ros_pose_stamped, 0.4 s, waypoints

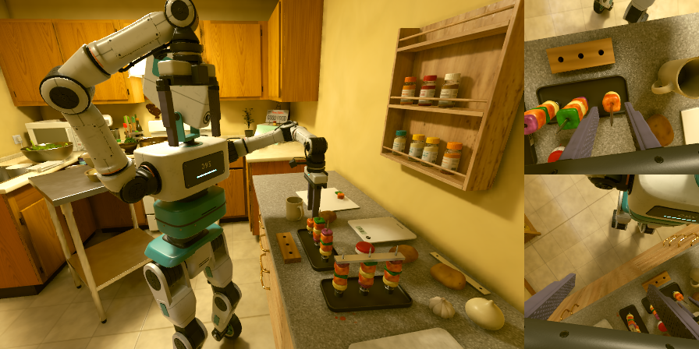R 323 -185 1383, 0 0 -100, 0 100 0, 128. L 490 213 1037, 0 0 -100, -63 77 0, 46. Base. Camera 779 -590 1487, -51 79 -33, 84 54 -2
right_pose: {position: {x: 0.3232, y: -0.1851, z: 1.3835}, orientation: {x: 0.000, y: 1.000, z: 0.000, w: 0.000}}
right_gripper: {position: 0.1280}
left_pose: {position: {x: 0.4904, y: 0.2135, z: 1.0373}, orientation: {x: 0.336, y: -0.942, z: 0.001, w: 0.001}}
left_gripper: {position: 0.0463}
base: {forward: 0.0000, left: 0.0000, turn_left: 0.000}

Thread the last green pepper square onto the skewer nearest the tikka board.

right_pose: {position: {x: 0.3233, y: -0.1852, z: 1.3834}, orientation: {x: 0.000, y: 1.000, z: 0.000, w: 0.000}}
left_pose: {position: {x: 0.5011, y: 0.2617, z: 1.0908}, orientation: {x: 0.344, y: -0.939, z: -0.006, w: -0.010}}
